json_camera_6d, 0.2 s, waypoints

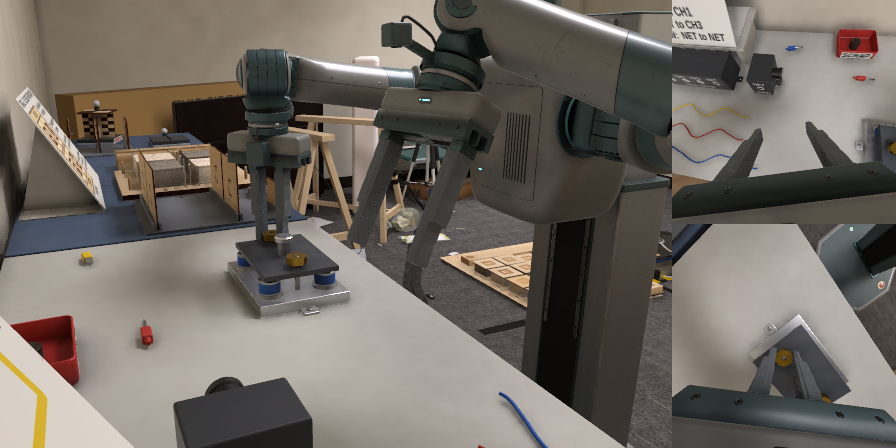R -106 15 991, 1 96 29, 92 11 -38, 28. L 55 20 628, -36 93 -3, -63 -22 74, 80. Base. Camera 371, -1 -96 -29
{"right": {"position": [-0.106, 0.015, 0.991], "rotation": [0.399, -0.268, 0.877, 0.917, 0.111, -0.384], "gripper": 0.028}, "left": {"position": [0.055, 0.020, 0.628], "rotation": [-0.687, -0.283, -0.669, -0.634, -0.217, 0.742], "gripper": 0.080}, "base": [0.000, 0.000, 0.000]}

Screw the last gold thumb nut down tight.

{"right": {"position": [-0.106, 0.015, 0.990], "rotation": [0.939, -0.108, 0.326, 0.343, 0.272, -0.899], "gripper": 0.020}, "left": {"position": [0.055, 0.020, 0.628], "rotation": [-0.695, -0.278, -0.663, -0.624, -0.225, 0.748], "gripper": 0.080}, "base": [0.000, 0.000, 0.000]}
